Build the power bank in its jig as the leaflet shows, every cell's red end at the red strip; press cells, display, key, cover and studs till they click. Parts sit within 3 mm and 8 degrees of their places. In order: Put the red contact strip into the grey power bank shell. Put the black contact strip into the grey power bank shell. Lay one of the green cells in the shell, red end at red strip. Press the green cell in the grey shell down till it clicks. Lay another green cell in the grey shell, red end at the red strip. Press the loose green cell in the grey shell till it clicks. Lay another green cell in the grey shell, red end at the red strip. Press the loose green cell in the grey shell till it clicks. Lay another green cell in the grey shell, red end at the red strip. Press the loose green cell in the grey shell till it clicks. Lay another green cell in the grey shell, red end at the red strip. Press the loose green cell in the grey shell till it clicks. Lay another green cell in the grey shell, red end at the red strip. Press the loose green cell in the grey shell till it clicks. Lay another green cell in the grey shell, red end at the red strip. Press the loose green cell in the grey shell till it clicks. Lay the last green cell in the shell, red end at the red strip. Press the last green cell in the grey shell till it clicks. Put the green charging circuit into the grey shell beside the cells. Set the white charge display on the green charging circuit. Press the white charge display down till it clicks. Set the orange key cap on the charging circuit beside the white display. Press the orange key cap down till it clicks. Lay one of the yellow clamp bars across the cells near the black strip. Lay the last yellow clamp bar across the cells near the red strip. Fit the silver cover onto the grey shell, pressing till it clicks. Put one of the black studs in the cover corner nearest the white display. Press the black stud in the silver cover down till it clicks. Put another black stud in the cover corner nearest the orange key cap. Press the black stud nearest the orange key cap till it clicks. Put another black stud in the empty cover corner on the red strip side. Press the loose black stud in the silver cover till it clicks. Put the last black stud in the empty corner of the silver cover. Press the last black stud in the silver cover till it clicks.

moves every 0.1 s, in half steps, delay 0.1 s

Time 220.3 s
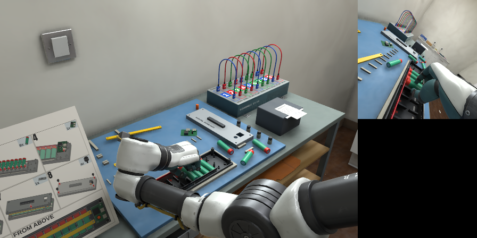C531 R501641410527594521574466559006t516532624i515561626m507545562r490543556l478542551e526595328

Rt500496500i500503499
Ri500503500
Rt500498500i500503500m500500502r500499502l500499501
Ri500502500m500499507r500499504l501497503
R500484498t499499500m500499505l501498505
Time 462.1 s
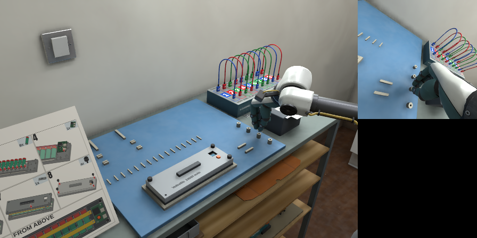C531 R560634458500600500457500590002t515538624i521552625m503558626r487550622l472552609e635591387

R436446437500456500500
R422448424500446500500
R414456415500440500500
R412466415500440500500t500508498
R410474414500438500500
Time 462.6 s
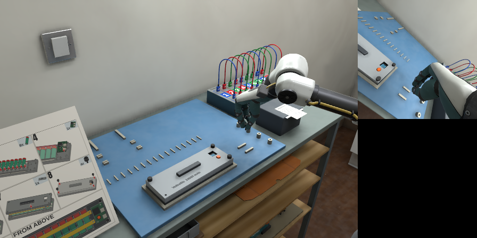C531 R542624440500600500422500563002t515538624i521552625m504558626r487550622l472552609e628596386

R410480414500438500500
R409484412499436502500m500494497
R409488412499436502500
R411492412500438500500
R411498412500438500500
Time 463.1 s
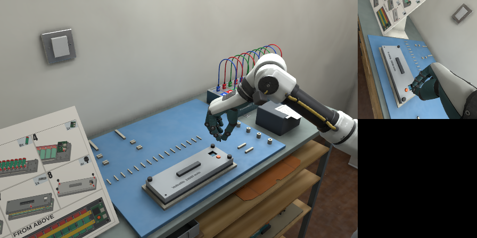C531 R520621419500600500401500514002t515538624i521552625m503558625r487550622l472552609e603606376

R411502412500438500500
R413508413500436500500
R411512410500436500500
R414522414500440500500
R418534417500442500500
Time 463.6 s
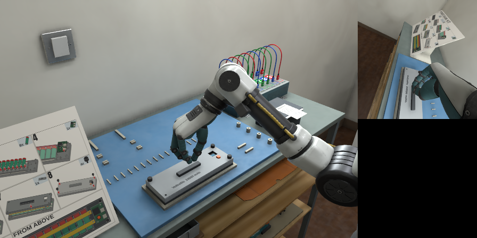C531 R496625395500600500409500458002t515538624i521552625m503558625r487550622l472552609e574606362

R429540429500450500500
R450536448502464501500
R473526468501478503500
R490512484
hold
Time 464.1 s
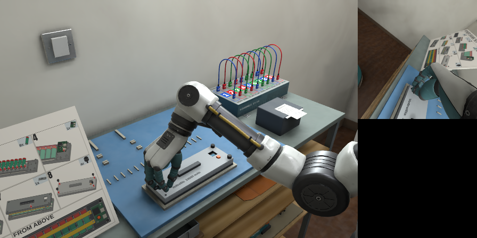C531 R487632386500600500422500438002t515538624i521552625m503558625r487550622l472552609e563603355

R501496498500500500500
hold
hold
hold
hold
hold
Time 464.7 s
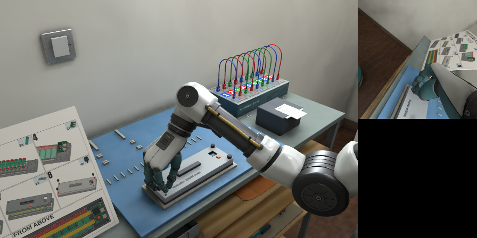C531 R487632386500600500422500438002t515538624i521552625m503558625r487550622l472552609e563602355

hold
Rt499508497i500499499m501494497
R503496499
hold
Rt498504498i500499500m501495498
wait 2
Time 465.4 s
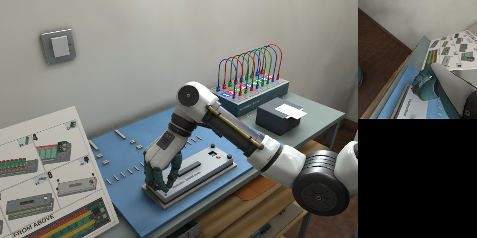C531 R487632386500600500422500438003t515537624i521552625m504558625r487550622l472552609e563603356

Rt499506499
hold
hold
hold
R503506497
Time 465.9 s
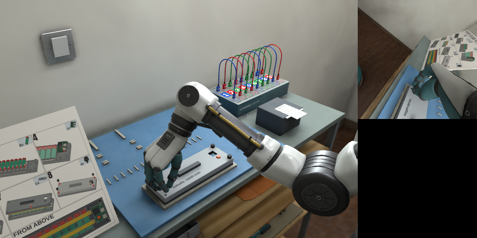C531 R487632386500600500422500438003t514537625i521552625m505559626r487550622l472552609e563603356

R505514497
R505514497
R503508499
R503504499
Rt501506498
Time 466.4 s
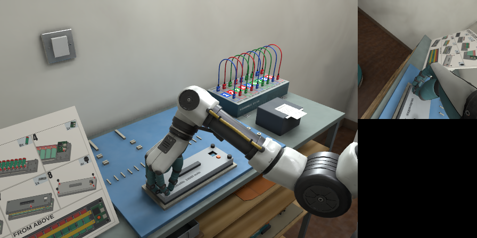C531 R488635387500600500422500438003t514537625i521552625m505559626r487550622l472552609e564603355

R501498498
R498496499
R497496497
hold
R500498494
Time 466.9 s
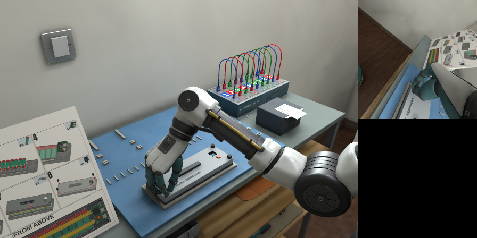C531 R487635387500600500422500438003t515538624i521552625m505559626r487550622l472552609e564603355

R502498492
R504498493
R505498497
hold
R500500500
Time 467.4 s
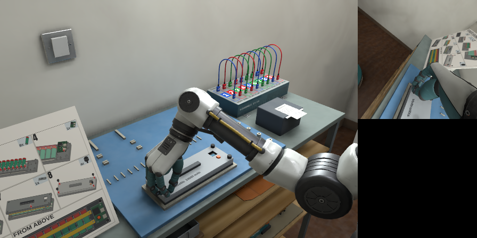C531 R488636386500600500422500438003t515538624i521552625m505559626r487550622l472552609e564604355

R499502497
R501504498
R501504498t500506498m500494498
Rt500507498
Rt500508497
